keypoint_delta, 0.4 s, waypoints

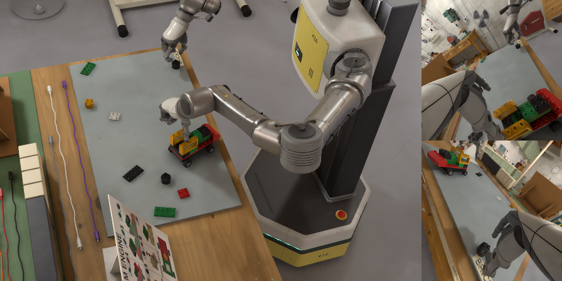R -73 1461 1646, 0 100 0, -66 0 -75, 22, tips 15 24 122, 17 77 123, 7 47 80, -11 44 72. L -54 1377 1228, -1 100 0, 65 1 -76, 68, tips 9 7 134, 16 -107 135, 6 -47 80, -11 -43 72. Base. Camera 1518, 3 76 65, 100 -4 0

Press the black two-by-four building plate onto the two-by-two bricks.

R500500500t500500500i500501500m501500500r500500499 L419518446491499522510500477t503484498i500517496m500500500r500500500 B500500500
